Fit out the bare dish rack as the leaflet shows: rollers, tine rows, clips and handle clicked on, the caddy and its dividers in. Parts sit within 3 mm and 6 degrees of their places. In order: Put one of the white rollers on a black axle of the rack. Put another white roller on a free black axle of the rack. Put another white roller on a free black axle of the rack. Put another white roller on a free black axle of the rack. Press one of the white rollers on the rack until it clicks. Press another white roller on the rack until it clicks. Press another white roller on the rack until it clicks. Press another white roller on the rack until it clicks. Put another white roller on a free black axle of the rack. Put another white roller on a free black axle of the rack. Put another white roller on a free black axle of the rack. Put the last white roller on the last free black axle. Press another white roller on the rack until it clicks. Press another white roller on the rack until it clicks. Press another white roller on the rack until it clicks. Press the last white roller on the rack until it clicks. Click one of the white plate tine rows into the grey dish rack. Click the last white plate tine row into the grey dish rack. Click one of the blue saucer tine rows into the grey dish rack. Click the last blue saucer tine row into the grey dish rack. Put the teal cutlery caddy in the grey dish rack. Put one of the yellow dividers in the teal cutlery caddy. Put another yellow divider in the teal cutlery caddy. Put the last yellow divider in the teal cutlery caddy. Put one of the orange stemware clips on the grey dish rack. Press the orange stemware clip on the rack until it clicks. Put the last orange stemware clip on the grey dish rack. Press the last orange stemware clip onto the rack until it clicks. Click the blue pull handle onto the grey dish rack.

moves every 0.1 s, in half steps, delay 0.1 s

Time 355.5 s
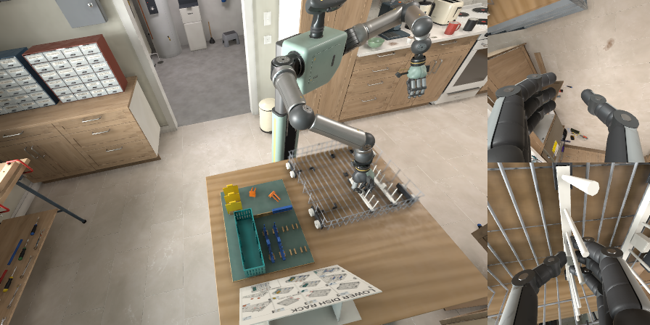C549 R623742403521596481595485527005t500490643i523507646m500513646r477506646e541641428 L707680513516596476512522597036t500527645i523474646m500474646r477474647e710609601

R496520501
R496526501499500498500
Rt500534476i500480490m500479490r500481490
R498522499
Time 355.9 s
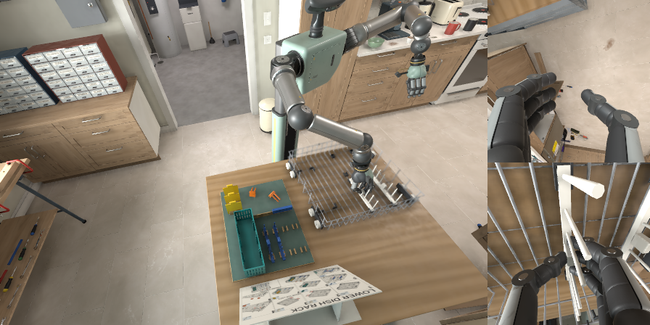C549 R623743403523595479595483527005t500491643i523507646m500514646r477506646e540642428 L707680513516596476512522597036t500527645i523474646m500474646r477474647e710609601

R498514499
R498502499
R498494499
R500488500
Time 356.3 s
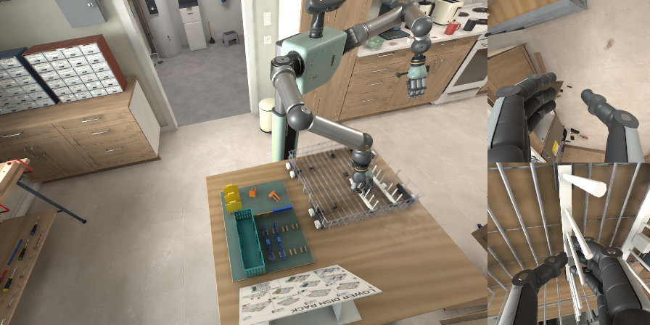C549 R623743403522596480595484527005t500491643i523507646m500514646r477507646e540641428 L707680513516596476512522597036t500527645i523474646m500474646r477474647e710609601

hold
hold
hold
hold
